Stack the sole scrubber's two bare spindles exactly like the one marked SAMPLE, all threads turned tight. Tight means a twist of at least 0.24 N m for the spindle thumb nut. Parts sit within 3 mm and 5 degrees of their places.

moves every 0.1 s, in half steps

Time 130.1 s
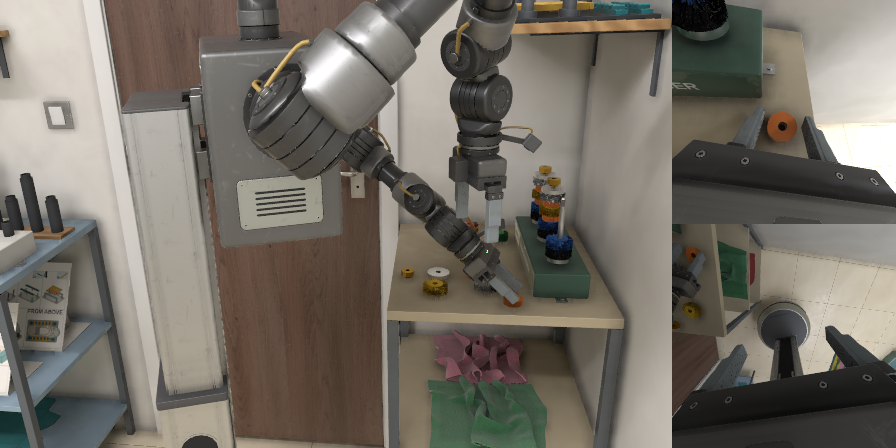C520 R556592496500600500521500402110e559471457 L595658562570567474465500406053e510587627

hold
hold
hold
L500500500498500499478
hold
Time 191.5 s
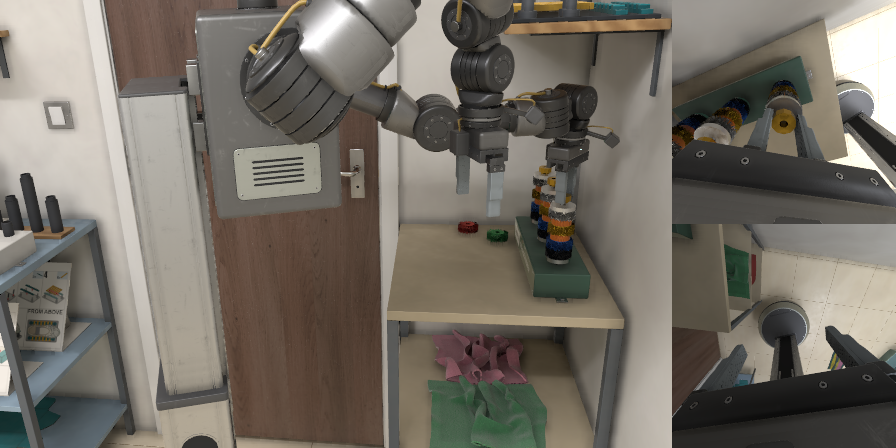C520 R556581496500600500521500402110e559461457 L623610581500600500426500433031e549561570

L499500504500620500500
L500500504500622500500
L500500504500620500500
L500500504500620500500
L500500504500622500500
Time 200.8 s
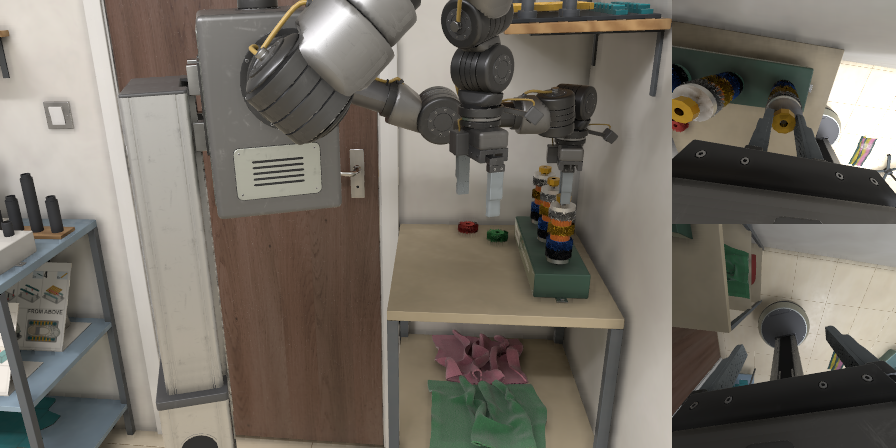C520 R556581496500600500521500402110e559461457 L623611581500600500467500405029e551557568

L498500499498622499500
L498500499498622499500
L500500500500620500500
L500500500500620500500
L500500500500622500500
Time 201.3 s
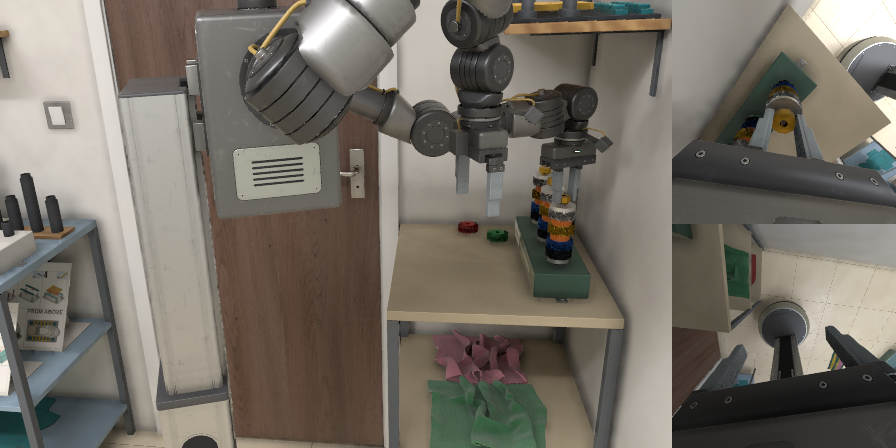C520 R556581496500600500521500402110e559461457 L623611581500600500403500477029e548564572

L502500501500622500500
L502500501498620499500
L502500501498620499500
L502500501500622500500
L504500501500622500500
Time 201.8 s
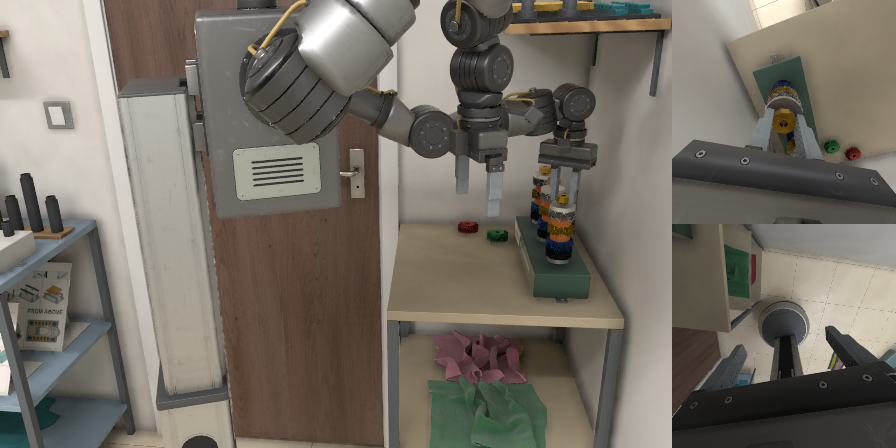C520 R556581496500600500521500402110e559461457 L623611581499600500422500563029e546567574

L504500501498622499500e506484513
L504500501498622499500
L504500500498622499500
L504500500498622499500
L504500500498622499500e515462523
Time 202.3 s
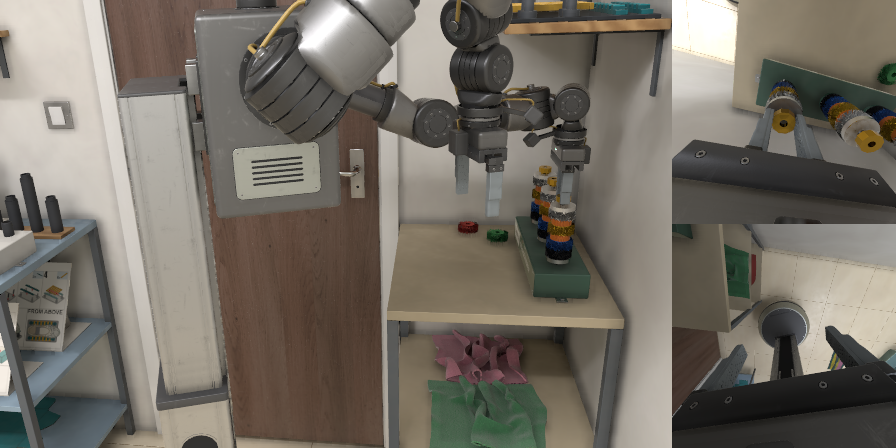C520 R556581496500600500521500402110e559461457 L622611581500600500522500598029e548563577

L505500498498620499500
L505500498498620499500
L505500498498622499500
L503500497498620499500
L503500497498622499500
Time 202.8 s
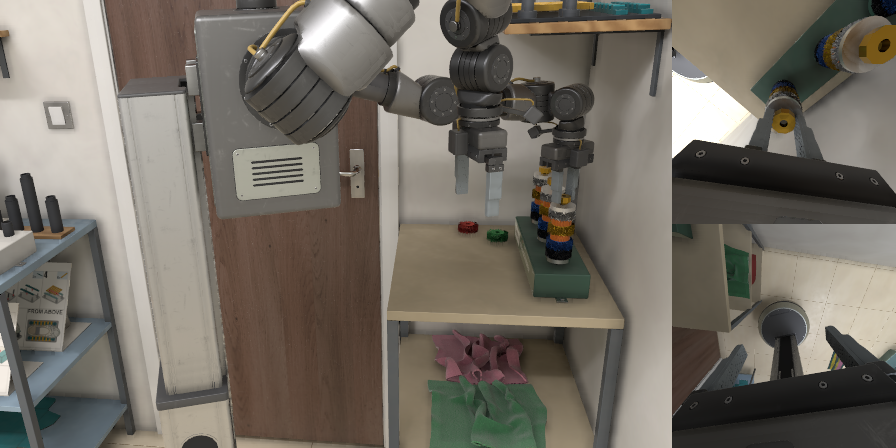C520 R556581496500600500521500402110e559461457 L623611582500600500594500534029e551552582

L503500497500620500500e508468507
L501500496500622500500
L501500496500622500500
L501500496500620500500
L501500496500620500500e502490501
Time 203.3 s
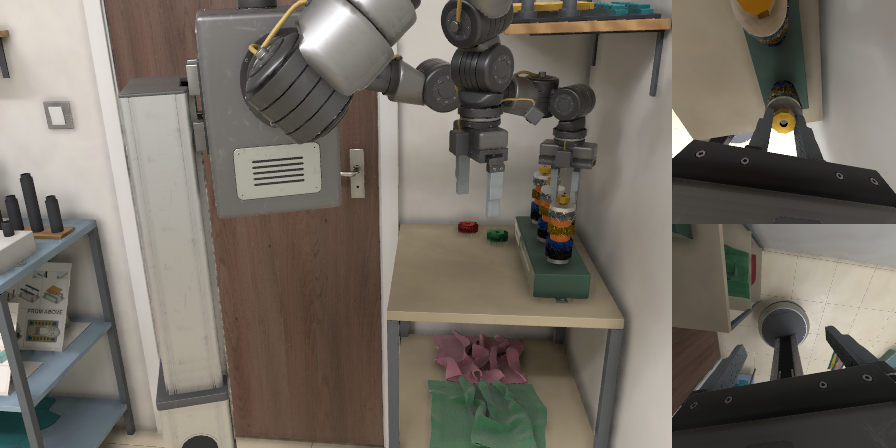C520 R556581496500600500521500402110e559461457 L623611582500600500579500439029e553544584

L500500496500620500500e501500498
L500500496500622500500
L500500496499624502500e501498498
L499500497499622502500
L499500497500620500500
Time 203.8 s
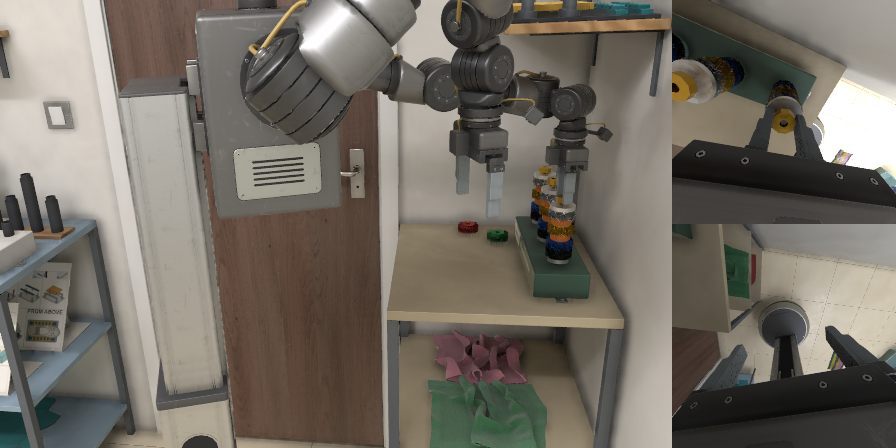C520 R556581496500600500521500402110e559461457 L623611581500600500491500400029e553544584

L499500497500604500500
L498500499500564500500
hold
L498500499500504500500
hold
L500500500500500500513
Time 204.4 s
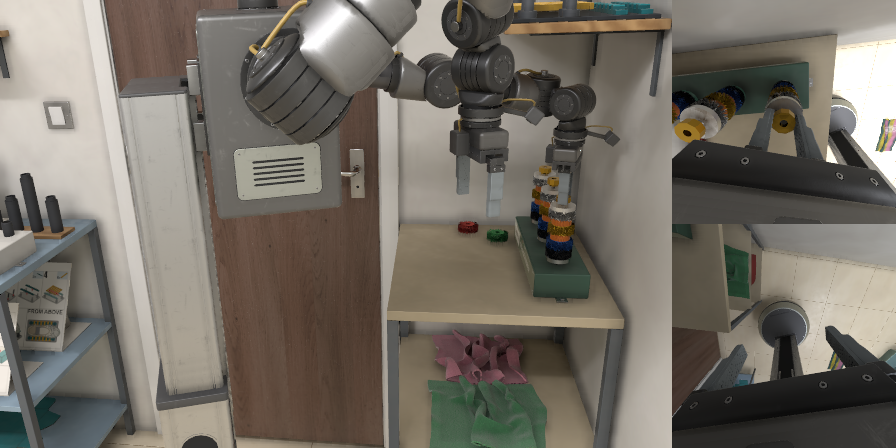C520 R556581496500600500521500402110e559461457 L623611581500600500454500411029e554542584

hold
hold
hold
hold
hold
Le504486495
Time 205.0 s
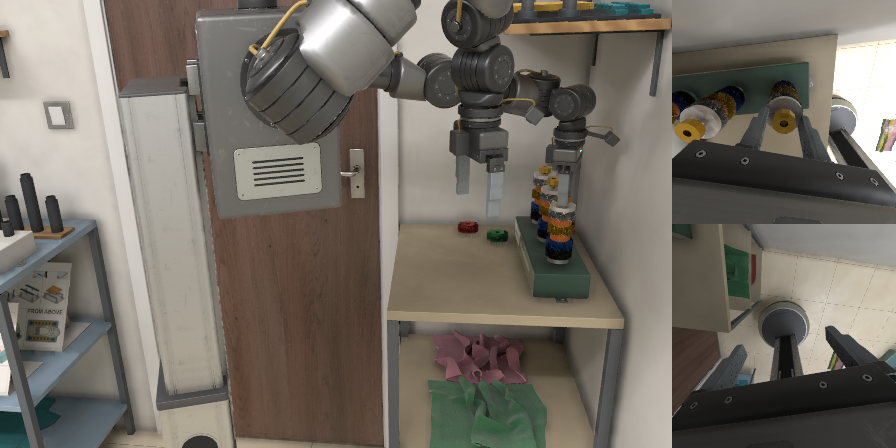C520 R556581496500600500521500402110e559461457 L623611581500600500454500411042e554542584

Le507472494
L498498499500472500500e502490501
L498500499500430500500
L500502500500396500500
L500500500500382500500e497510501
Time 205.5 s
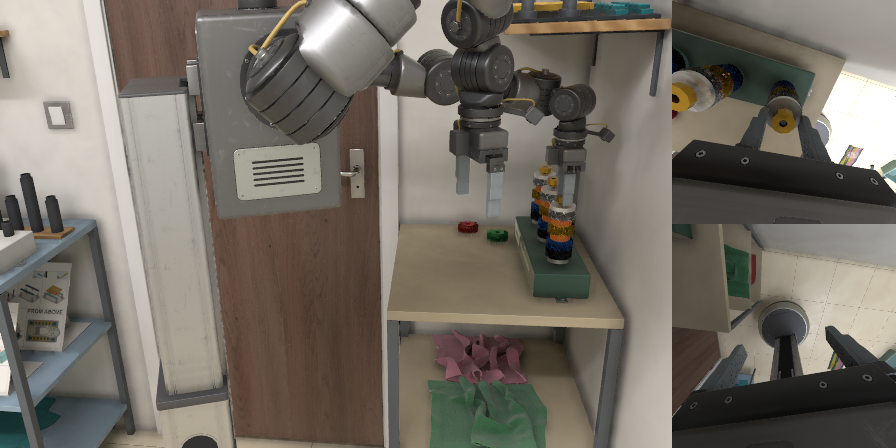C520 R556581496500600500521500402110e559461457 L623611581500600500500500400042e554540583

L498500499499380502500
L498500499500378500500
L500500500500380500500e495518502
L500500500500380500500
L500498500500378500500
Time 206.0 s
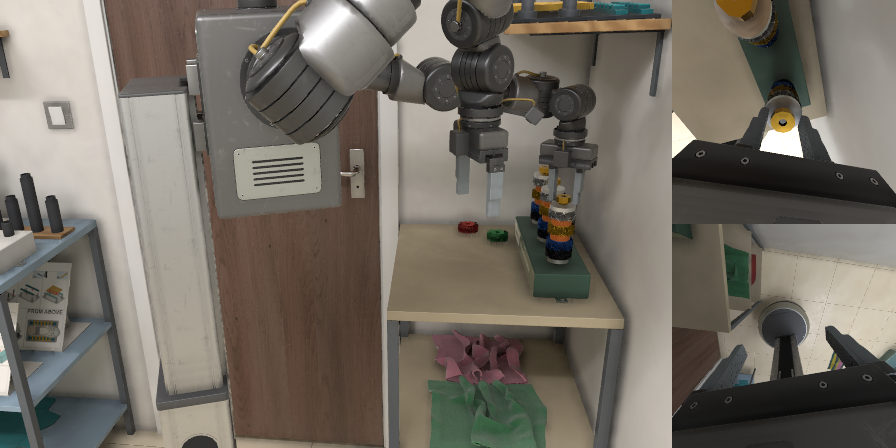C520 R556581496500600500521500402110e559461457 L623611581500600500584500446042e553544584

L500500500500378500500
L498500499500382500500
L500500500500380500500
L498500499500380500500
L500500500500378500500e490542486
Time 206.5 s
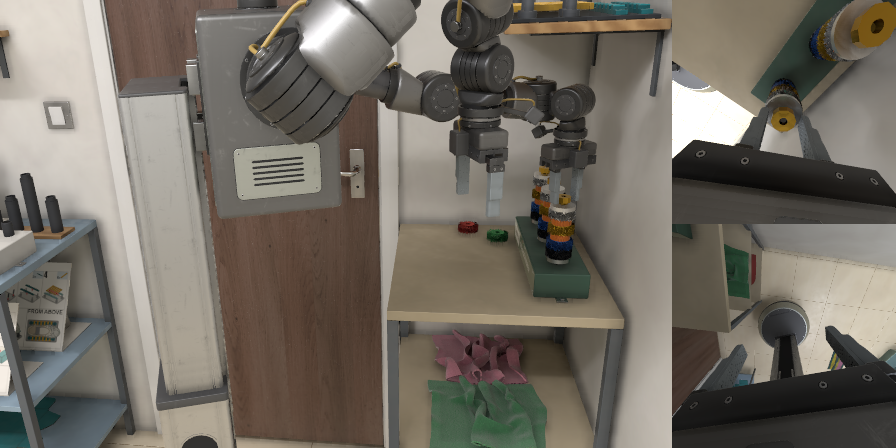C520 R556581496500600500521500402110e559461457 L623611581500600500591500541042e552550583

L500500500499378502500
L500500500499380502500
L500500500500380500500
L498502499502382501500
L498500499502382501500
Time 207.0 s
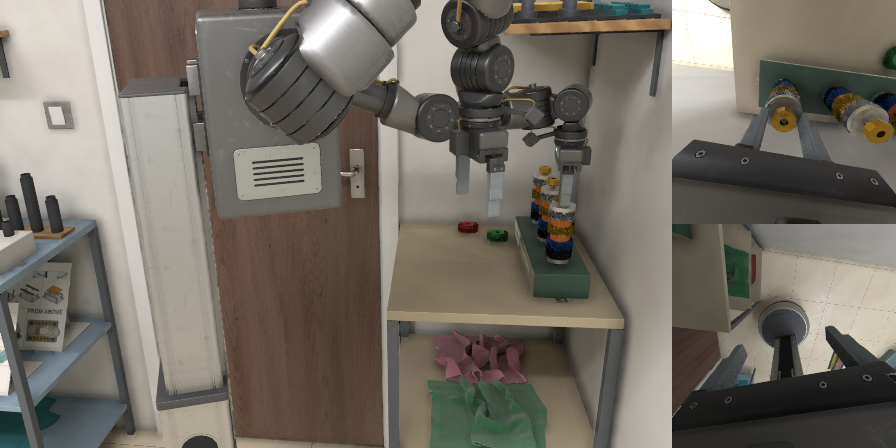C520 R556581496500600500521500402110e559461457 L623611581500600500525500597042e549560578

L498498499500380500500
L500500500500382500500
L500500500500382500500
L500500500502380501500
L500500500502380501500
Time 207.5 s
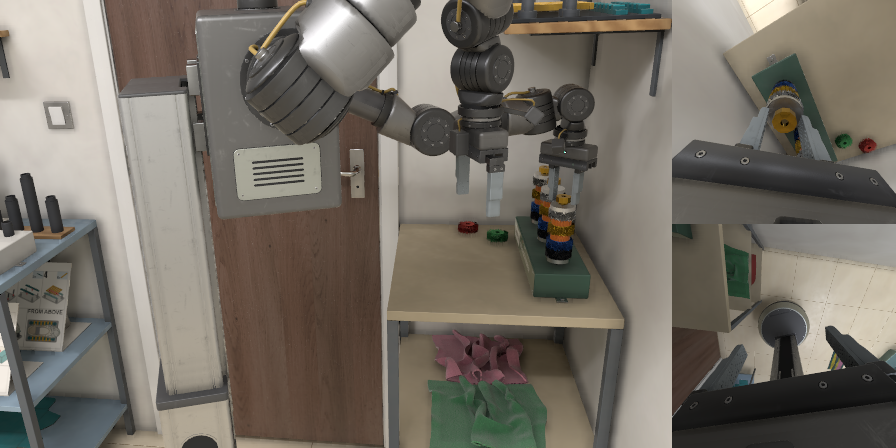C520 R556581496500600500521500402110e559461457 L623611581500600499433500574042e547566574

L500500500502380501500
L501500498500382500500
L501500498501380498500
L500500500500380500500
L500500500502380501500
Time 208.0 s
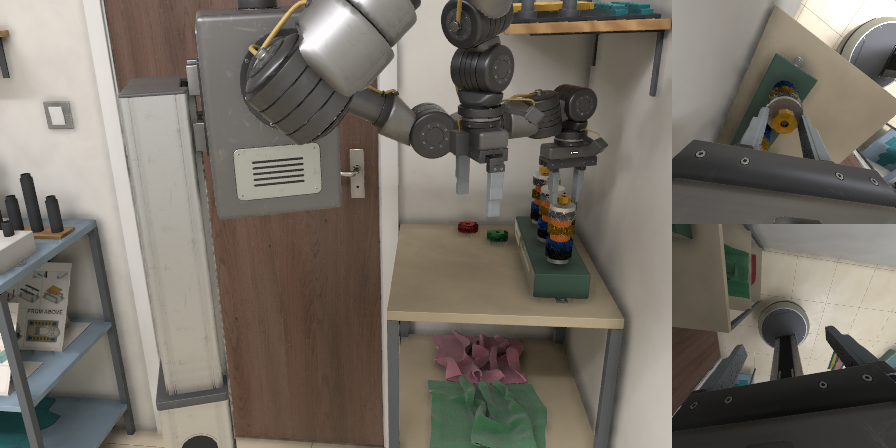C520 R556581496500600500521500402110e559461457 L623611581500600499404500474042e547566572

L500498500502380501500
L500498500502382501500
L499498502500382500500
L500500500500380500500
L500500500500380500478
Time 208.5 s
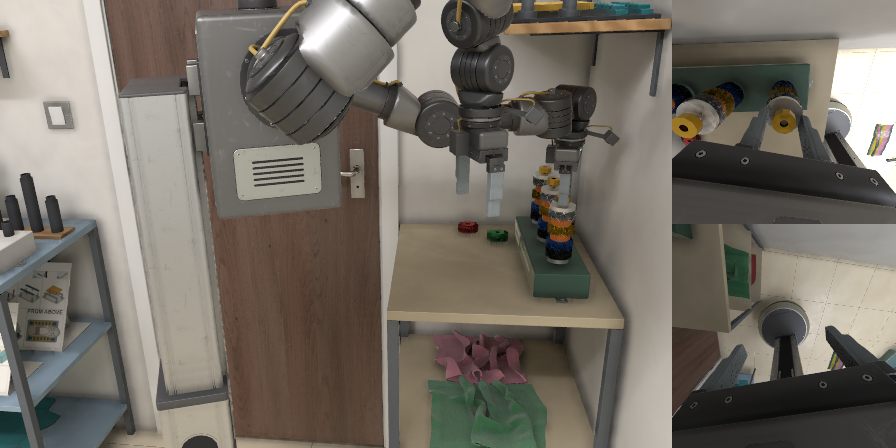C520 R556581496500600500521500402110e559461457 L623611581500600499460499408042e550559569

L498500499502410501500
L498498499502454501500
hold
L500500500
hold
